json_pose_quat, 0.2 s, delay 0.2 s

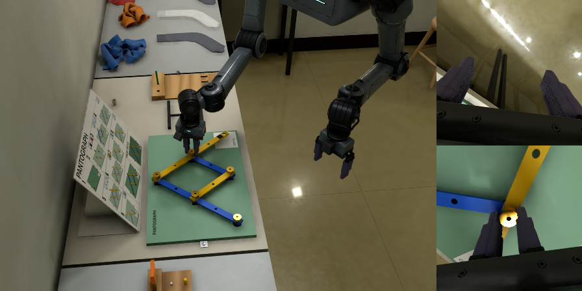R 462 -119 65, 0 0 -100, 59 -80 0, 23. L 242 308 167, 0 0 -100, 0 100 0, 94. Base. Camera 1195 891 1220, -48 -56 -67, -76 65 0
{"right": {"position": [0.462, -0.119, 0.065], "rotation": [0.001, -0.950, -0.313, 0.000], "gripper": 0.023}, "left": {"position": [0.242, 0.308, 0.167], "rotation": [0.000, 0.000, -1.000, 0.000], "gripper": 0.094}, "base": [0.000, 0.000, 0.000]}

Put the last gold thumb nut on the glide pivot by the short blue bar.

{"right": {"position": [0.461, -0.117, 0.064], "rotation": [0.001, -0.994, 0.111, 0.000], "gripper": 0.000}, "left": {"position": [0.242, 0.308, 0.168]}}
